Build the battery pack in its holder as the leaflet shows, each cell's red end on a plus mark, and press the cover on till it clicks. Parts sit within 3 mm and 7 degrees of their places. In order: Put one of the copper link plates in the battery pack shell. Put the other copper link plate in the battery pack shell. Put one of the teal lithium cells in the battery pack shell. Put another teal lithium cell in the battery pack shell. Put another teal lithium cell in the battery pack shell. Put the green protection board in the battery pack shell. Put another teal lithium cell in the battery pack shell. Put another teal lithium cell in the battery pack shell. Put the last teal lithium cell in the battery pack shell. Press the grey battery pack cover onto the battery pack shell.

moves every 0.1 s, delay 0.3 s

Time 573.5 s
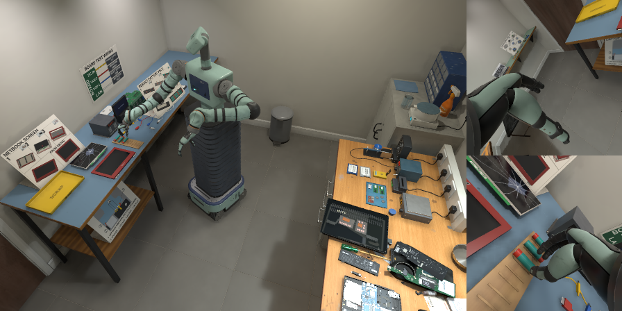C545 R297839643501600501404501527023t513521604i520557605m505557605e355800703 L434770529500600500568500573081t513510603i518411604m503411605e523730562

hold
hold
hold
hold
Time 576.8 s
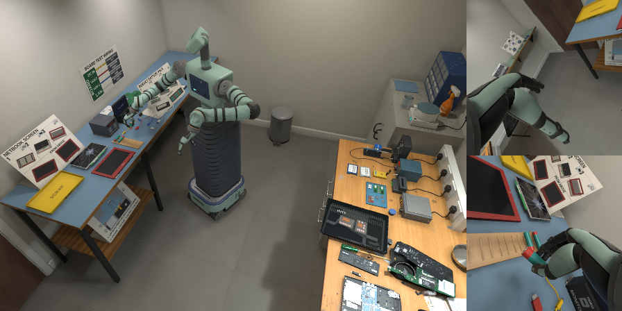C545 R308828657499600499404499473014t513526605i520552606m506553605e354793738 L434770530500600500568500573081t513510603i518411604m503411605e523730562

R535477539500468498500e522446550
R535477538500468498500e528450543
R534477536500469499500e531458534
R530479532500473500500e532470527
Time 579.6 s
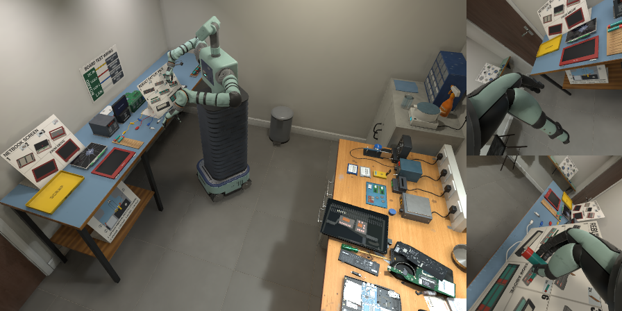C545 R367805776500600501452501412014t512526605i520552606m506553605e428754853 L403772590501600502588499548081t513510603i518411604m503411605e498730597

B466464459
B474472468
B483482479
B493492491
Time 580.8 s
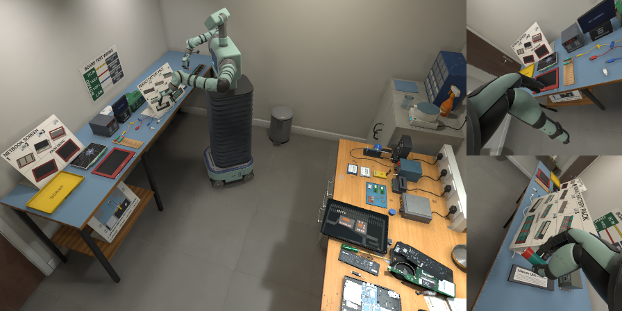C545 R392805833500600500435500424014t512526605i520552606m506553605e466754893 L388771643500600500596500529081t513510603i518411604m503411605e482730628

hold
R503504513501491499500
R507510529502481499500
R509514538502474499500
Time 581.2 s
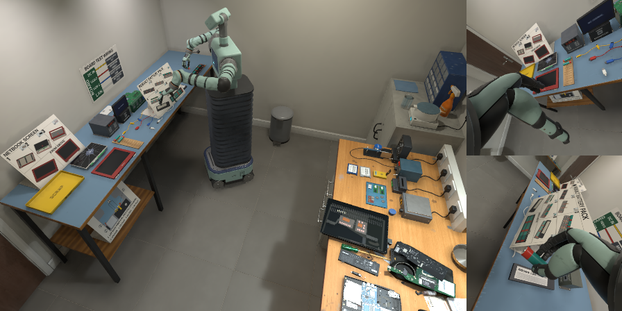C545 R392805834500600500435499424014t512526605i520552606m506553605e466754893 L389770645500600500596500529081t513510603i518411604m503411605e482730628

R510516543503471498500
R510517545503469499500
R510517545504468499500
R510517545505468499500
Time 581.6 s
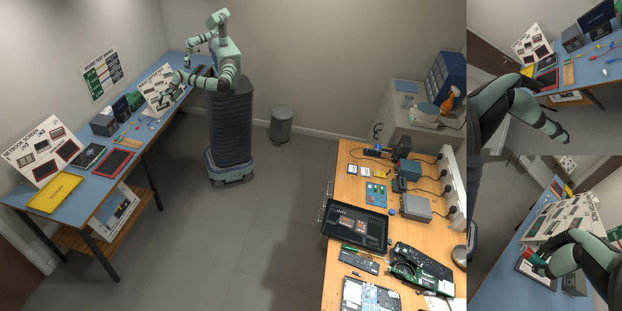C545 R394810844501600502455502410014t512526605i520552606m506553605e468755892 L389770644500600500596500529081t513510603i518411604m503411605e482730628

R510517545505469499500
R511517545504469500500
R511517546504468501500
R511517546505468501500
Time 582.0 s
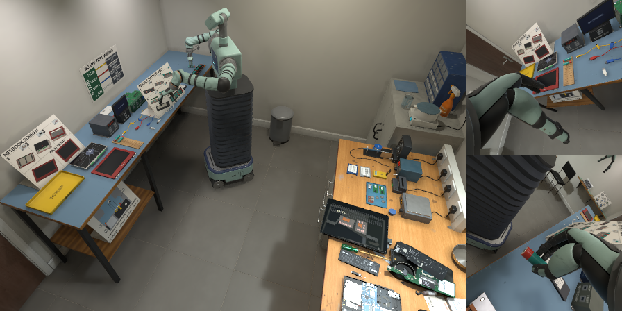C545 R398817861500600506495506400014t512526605i520552606m506553605e465756892 L389770644500600500596500529081t513510603i518411604m503411605e482730628

R511517546505468501500
R511518544504468502500t502508498m499497499
R511519543504469502500
R511519541504469503500
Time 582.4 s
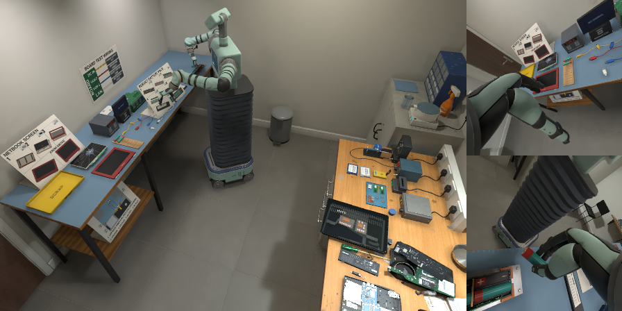C545 R403826884494599510547512412014t512526605i520552606m506553605e460758892 L389770644500600500596500529081t513510603i518411604m503411605e482730628

R510519538504470503500
R507520526504475502500
R504519512503481502500
R502511504502490501500e502515494
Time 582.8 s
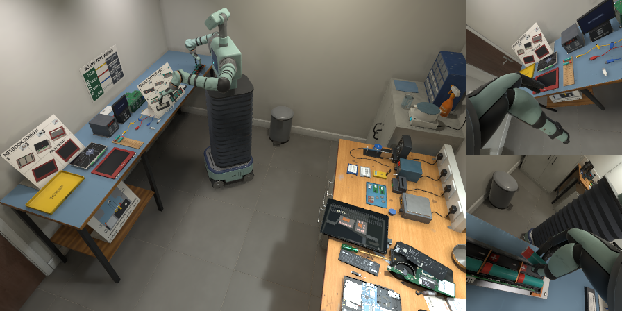C545 R407835903485599508581517444014t513526605i520552606m505553605e458765891 L389770644500600500596500529081t513510603i518411604m503411605e482730628

hold
hold
hold
hold
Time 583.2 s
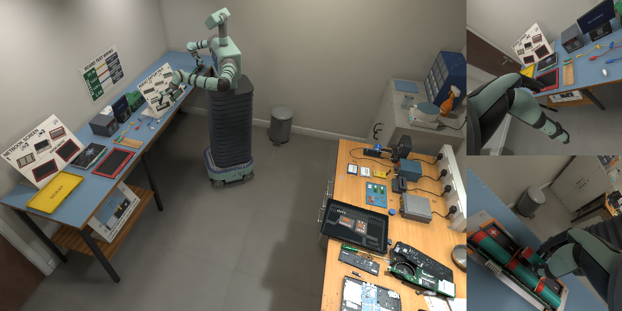C545 R409843910481598506593520469014t513526605i520552606m505553605e458773888 L389770644500600500596500529081t513510603i518411604m503411605e482730628

hold
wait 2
R501502500507500499500
R501505500513501497500t500508498
R500504498511501497500
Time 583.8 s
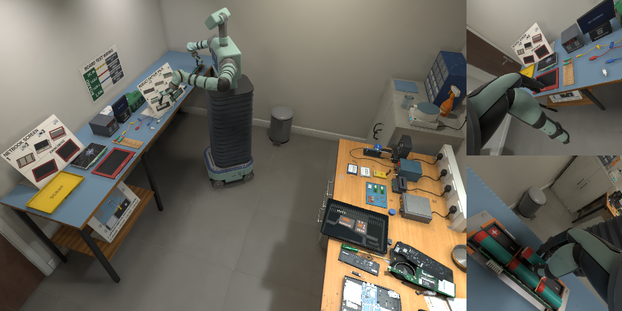C545 R409843910481598507593520469014t513526605i520552606m505553605e458773888 L389770644500600500596500529081t513510603i518411604m503411605e482730628

R500503498506500498500
R500502498
R500501498498500500500
R501501499493500502500
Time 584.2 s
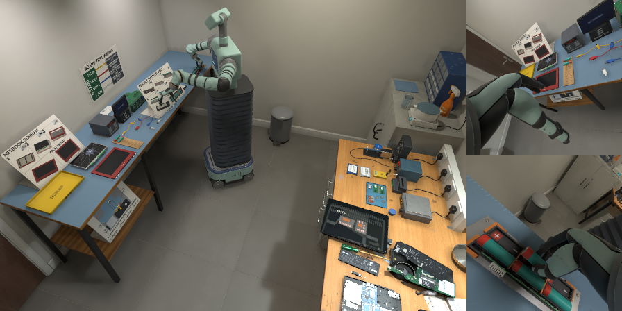C545 R409845911484597521593521471014t512526605i520552606m505553605e457774887 L389770644500600500596500529081t513510603i518411604m503411605e482730628

R501502500490500504500
R501502502491500503500
R501501501494500502500
R501500500
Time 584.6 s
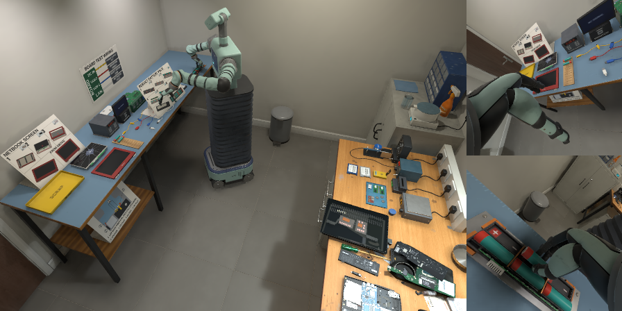C545 R409847910483597515593521470014t512526605i520552606m505553605e457775887 L389770644500600500596500529081t513510603i518411604m503411605e482730628

hold
hold
hold
hold
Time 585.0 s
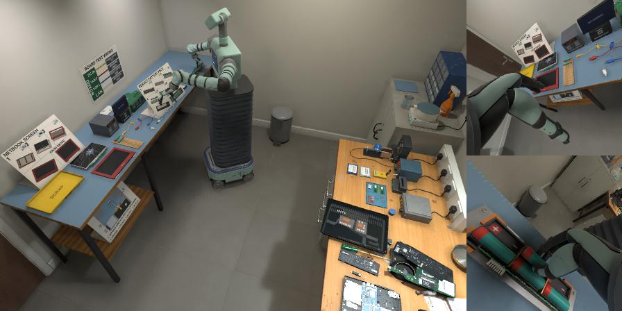C545 R409848910480598507593521469014t512526605i520552606m505553605e457776886 L389770644500600500596500529081t513510603i518411604m503411605e482730628

hold
hold
hold
hold
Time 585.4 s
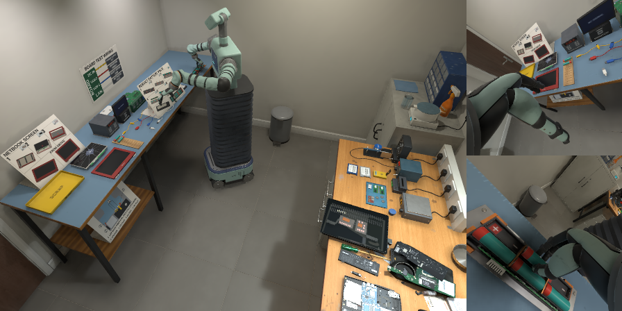C545 R409848910481598508593521469014t512526605i520552606m505553605e457776886 L389770644500600500596500529081t513510603i518411604m503411605e482730628

Rt500504499i500498499m500498499
Rt500501500i500499500m500499500
Rt500499500i500501500m500501500
Rt500498500i500502500m500502500
Rt500497500i500502500m500503500
Rt500496500i500503500m500503500
Rt500496500m500501500
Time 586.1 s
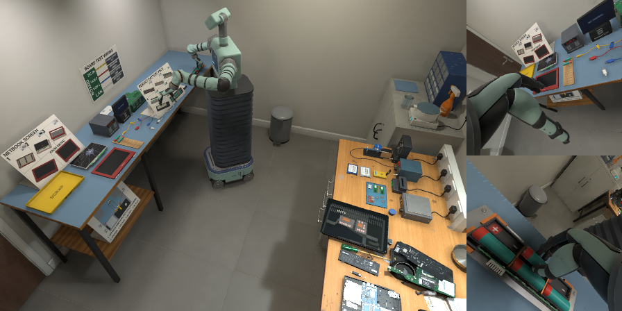C545 R409848910481598508593521469015t512526605i521553606m505553605e457776886 L389770644500600500596500529081t513510603i518411604m503411605e482730628

Rt500496500
R501497500t500496500
R501492500
R500486500499502499500i500502500m500501500
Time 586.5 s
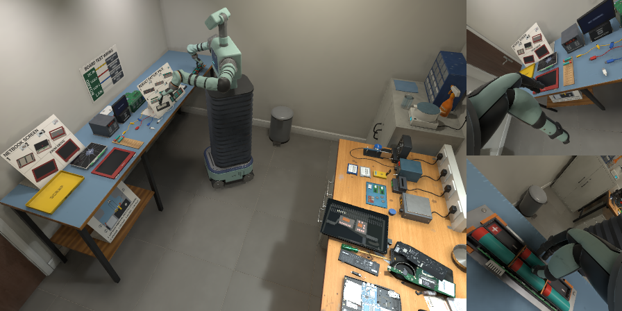C545 R409848910481598508593521469020t512524604i520556606m505556605e457776886 L389770644500600500596500529081t513510603i518411604m503411605e482730628

R501479500499504498500t501500500
R502471499498508496500i500501500
R506464498497512494500t500501500
R509461497496514494500t500501500
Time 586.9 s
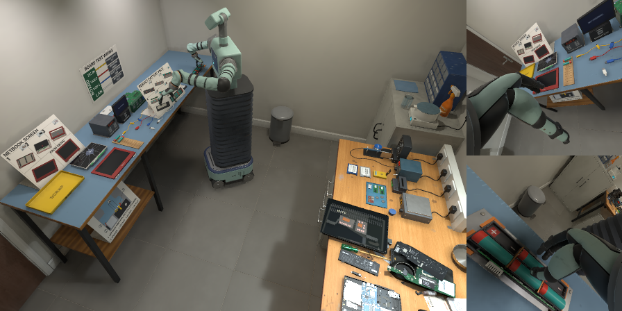C545 R409844910482598507592520466024t512520604i520557606m505556605e457774887 L389770644500600500596500529081t513510603i518411604m503411605e482730628

R510460497495514493500
R511461497495514493500
R511463497495513494500
R508471497496510495500
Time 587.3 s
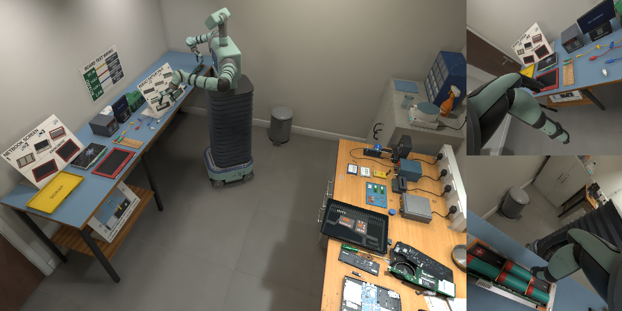C545 R412829909491599506586511450024t513521604i520557606m505557605e457761892 L389770644500600500596500529081t513510603i518411604m503411605e482730628

R504485498497505497500
hold
hold
hold
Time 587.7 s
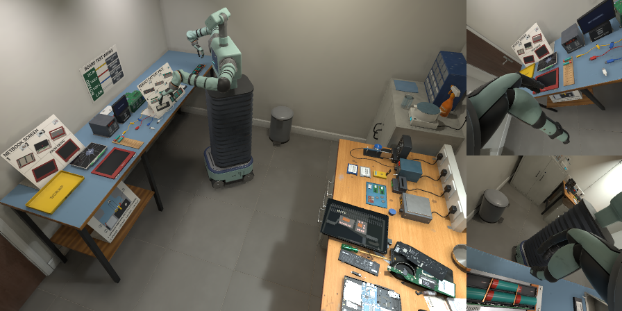C545 R415816908499600501577501436023t513521604i520557606m505557605e457747894 L389770644500600500596500529081t513510603i518411604m503411605e482730628

B501503500
B505508500
B509514500
B512521500
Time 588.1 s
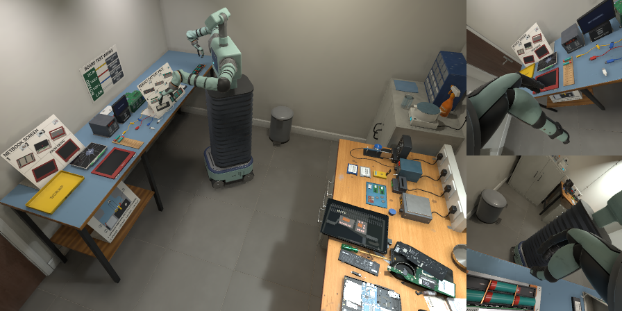C545 R415816908500600500577500436023t513521604i520557606m505557605e456746894 L389770644500600500596500529081t513510603i518411604m503411605e482730628

B515527500
B518533500
B521538500
B524543500
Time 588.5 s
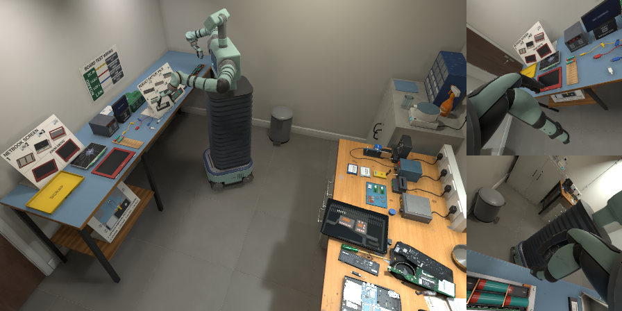C545 R414816901500600500577500436023t513521604i520557606m505557605e455746887 L387770637500600500596500529081t513510603i518411604m503411605e481730621

B527547500
B529551500
B531554500
B533557500
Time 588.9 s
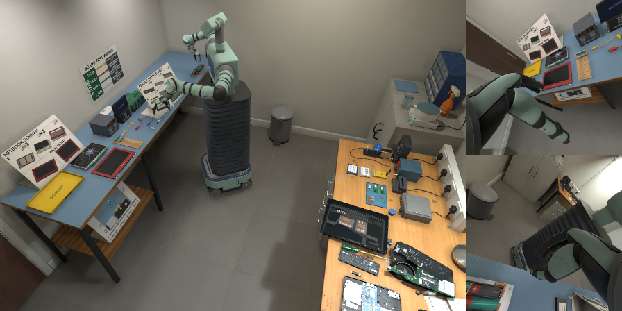C545 R410816883500600500577500436023t513521604i520557606m505557605e451746869 L384770620500600500596500529081t513510603i518411604m503411605e476730603

B534560500
B535561500
B535562500
B535562500
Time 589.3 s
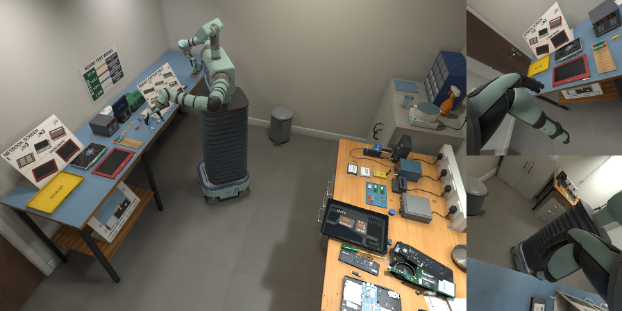C545 R403816853500600500577500436023t513521604i520557606m505557605e445746842 L376770589500600500596500529081t513510603i518411604m503411605e470730576

B535561500
B534560500
B533558500
B532556500
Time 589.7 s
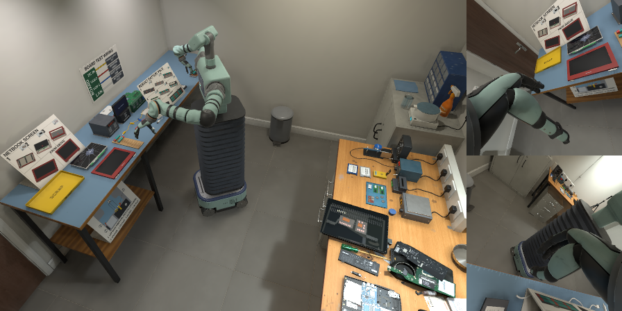C545 R396815822500600500577500436023t513521604i520557606m505557605e438746811 L370770558500600500596500529081t513510603i518411604m503411605e463730545

B530553500
B528549500
B526545500
B523540500
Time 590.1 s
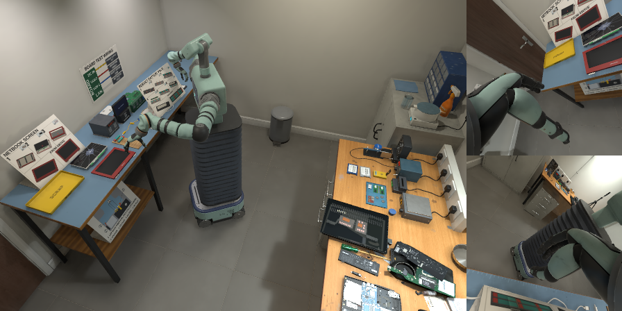C545 R390815793500600500577500436023t513521604i520557606m505557605e432746782 L363770530500600500596500529081t513510603i518411604m503411605e457730516

B520535500
B517530500
B513524500
B510518500
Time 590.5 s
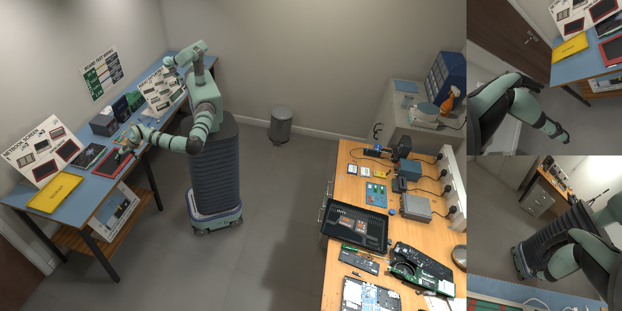C545 R385815772500600500577500436023t513521604i520557606m505557605e426746760 L358770508500600500596500529081t513510603i518411604m503411605e452730494

B507512500
hold
hold
hold
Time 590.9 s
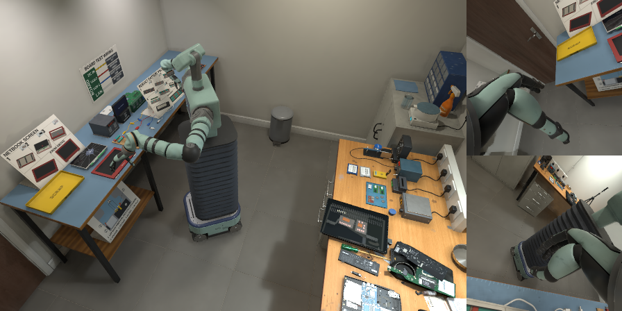C545 R383815761500600500577500436023t513521604i520557606m505557605e424746747 L356770497500600500596500529081t513510603i518411604m503411605e449730481

hold
hold
hold
R494497479500509500500
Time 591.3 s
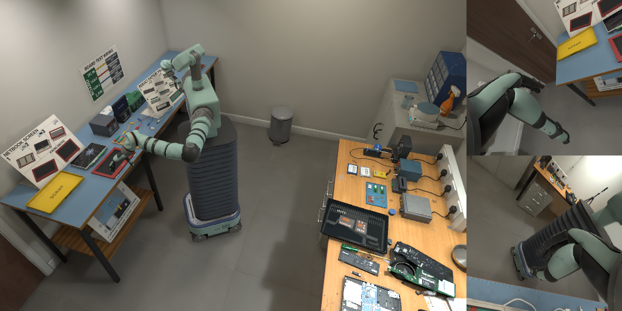C545 R382816761500600500577500436023t513521604i520557606m505557605e423746746 L356770497500600500596500529081t513510603i518411604m503411605e449730480

R488498461500518500500
R485499450500524500500e512506500
R483499444500528500500e516514499
R482498441499529501500e514514499
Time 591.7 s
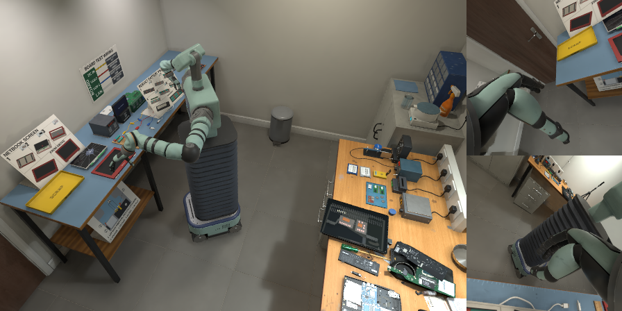C545 R380816755500600500570500429023t513521604i520557606m505557605e424746746 L356770497500600500596500529081t513510603i518411604m503411605e449730480

R482498439499529501500e511509499
R481499438499530501500
R481497439498530501500
R481498439498530501500
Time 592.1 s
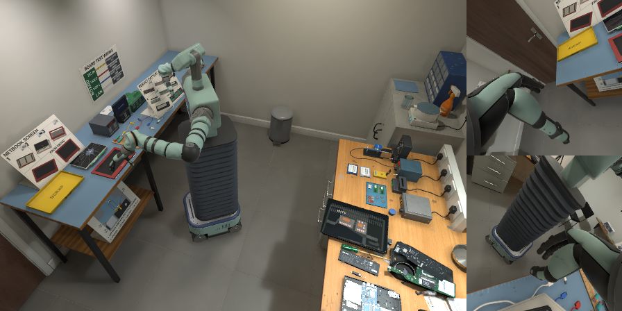C545 R373816731500600502536501407023t513521604i520557606m505557605e429749746 L356770497500600500596500529081t513510603i518411604m503411605e449729480

R481499440499530501500
R477500442499530501500
R472502444499531501500
R465505449499532502500e457496497
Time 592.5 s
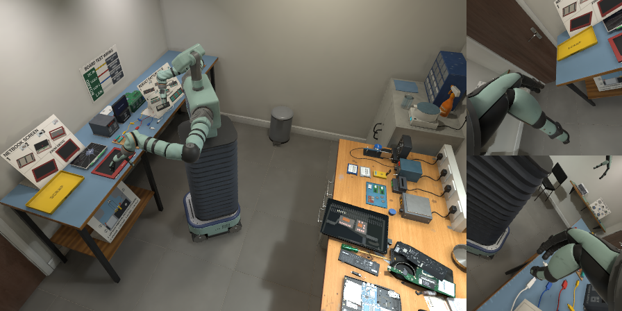C545 R365816708501600502498502400023t513521604i520557606m505557605e430753746 L356770497500600500596500529081t513510603i518411604m503411605e449730480

R459507455499531502500e453509493
R453509462498530502500e458534487
R449511467498530502500e463555479
R447513470499530502500e463562470
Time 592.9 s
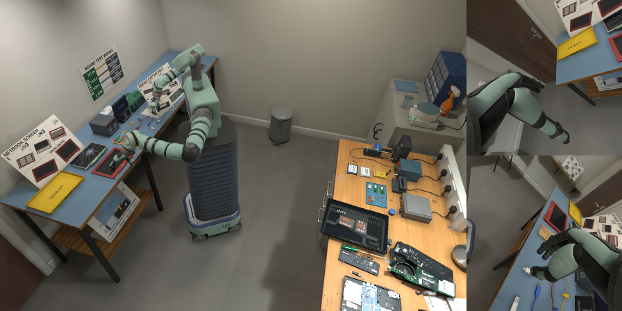C545 R351819682502600502448503415023t513521604i520557606m505557605e417751745 L356770497500600500596500529081t513510603i518411604m503411605e449730480

R446514471500530502500e462559461
R446513471500530502500e462552453
R447513470500530502500
R447514471501530502500
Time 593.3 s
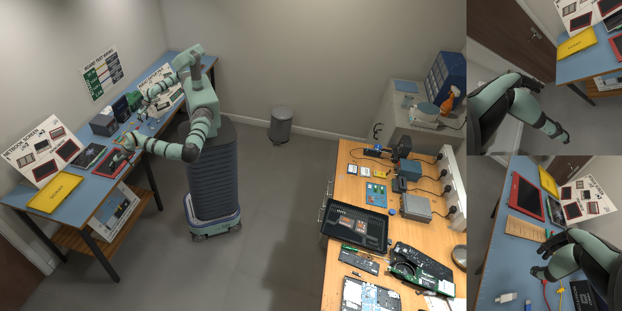C545 R328825667502600500416502446023t513521604i520557606m505557605e399771736 L356770497500600500596500529081t513510603i518411604m503411605e449730480

R447515472501530502500
R449517473501531502500
R453519475501530502500
R469521482501524502500
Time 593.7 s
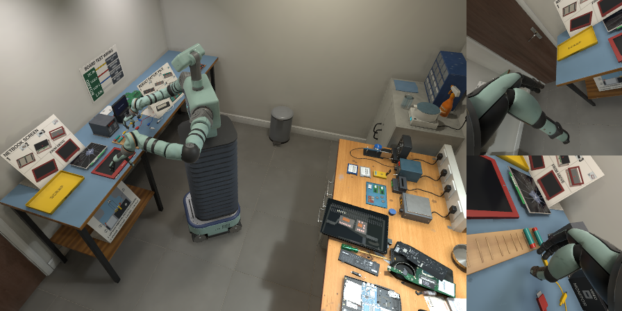C545 R304832655502600500401502488023t513521604i520557606m505557605e382790714 L356770497500600500596500529081t513510603i518411604m503411605e449730480

R486521490501517502500
R496512497500510502500
R500503500
hold
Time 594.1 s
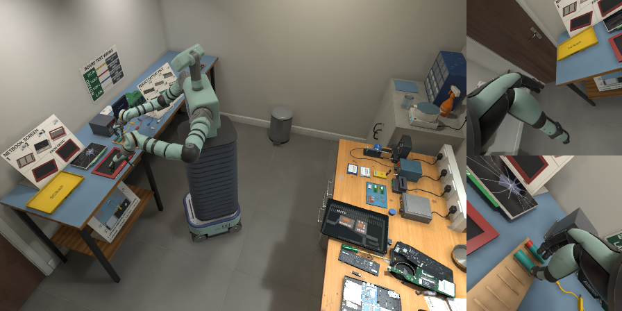C545 R287842646501600500404501527023t513521604i520557606m505557605e369795687 L355770496500600500596500529081t513510603i518411604m503411605e449729480

hold
R500507503
R499514504
R500514503
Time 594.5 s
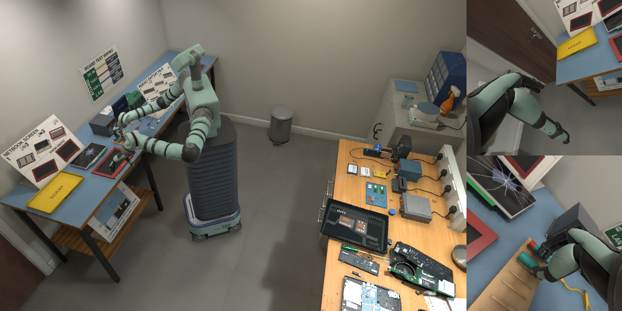C545 R286844645500600500406500533023t513521604i520557606m505557605e369796683 L356770497500600500596500529081t513510603i518411604m503411605e449729480

R501510502
R501504501
Rt500502500i500496499m501498500
Rt500504500i500494499m500496500
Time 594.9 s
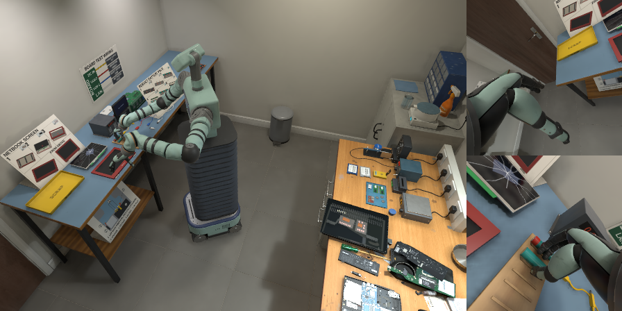C545 R286849646500600500405500533023t513521604i520557606m505556605e369797682 L356770496500600500596500529081t513510603i518411604m503411605e449729480

Rt500504500i500494500
Rt500504500m500496500
Rt500499500i500496500m500502501
Rt500502499i499499499m500501500
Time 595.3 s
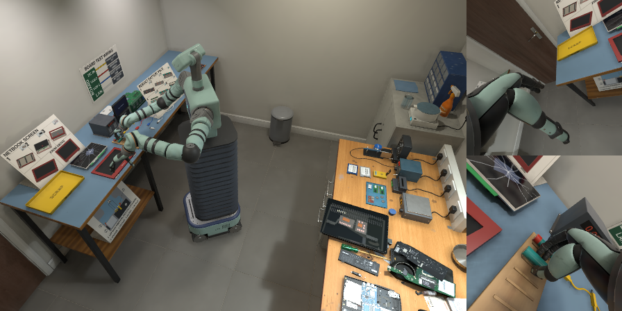C545 R286850646500600500405499533017t513523604i520553605m505553604e369797682 L356770496500600500596500529081t513510603i518411604m503411605e449730480

Rt501507498i499497499m500499499
Rt501510498m500497499
hold
R501493501i499496498
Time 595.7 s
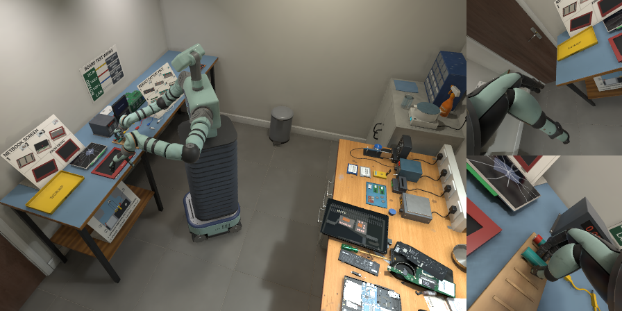C545 R286850646500600500405500533017t512522605i521551605m505552605e369797682 L356770496500600500596500529081t513510603i518411604m503411605e449729480

R501486501
R503476502t500507498i499496499
R509468503e501498512
R525469508
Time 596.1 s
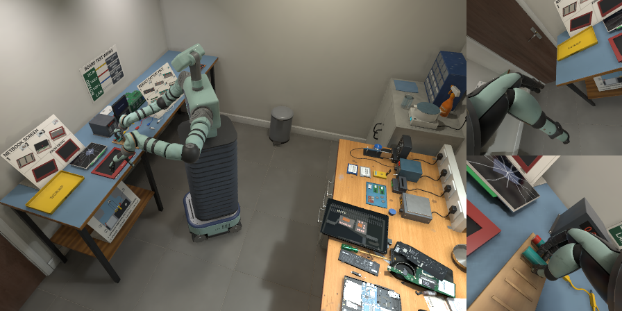C545 R286849646500600500406500533015t513525604i520552605m505552605e369797682 L356770496500600500596500529081t513510603i518411604m503411605e449729480

R540473513
R547477516
R549481516
R549483516e531511522
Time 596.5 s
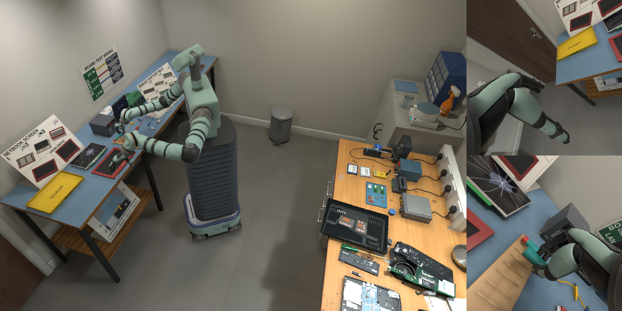C545 R293837648499600500405499533015t512525604i520552605m505552605e372798688 L356770496500600500596500529081t513510603i518411604m503411605e449730480

R549485517e532509521
R550486517e535509517
R549486516e536508514
R546486515e534507512
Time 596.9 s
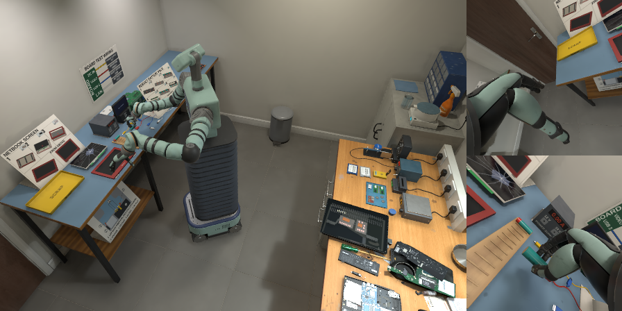C545 R314828655499600500405499532015t512525604i520552605m505552605e386804699 L356770497500600500596500529081t513510603i518411604m503411605e449730480

R541488513e530505509
R525493508e518503505
Re505502500
R501500501
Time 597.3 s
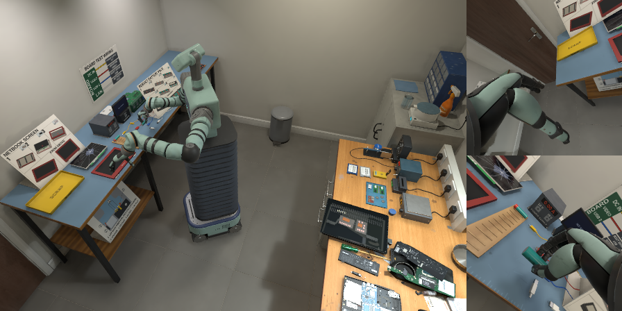C545 R335823662499600500405499532015t512525604i520552605m505552605e401807706 L356770497500600500596500529081t513510603i518411604m503411605e449729480

hold
hold
hold
hold
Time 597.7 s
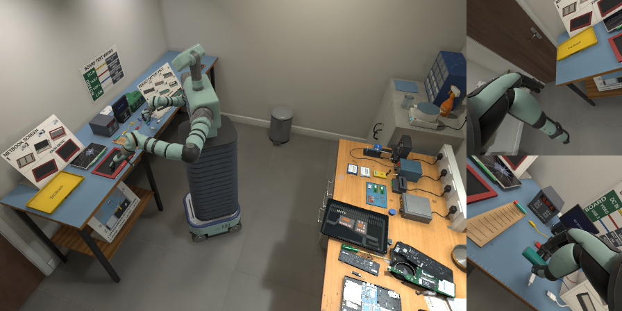C545 R339822663500600500405500533015t512525604i520552605m505552605e406808708 L356770497500600500596500529081t513510603i518411604m503411605e449730480

R502499501
hold
hold
Ri500496499m500496498
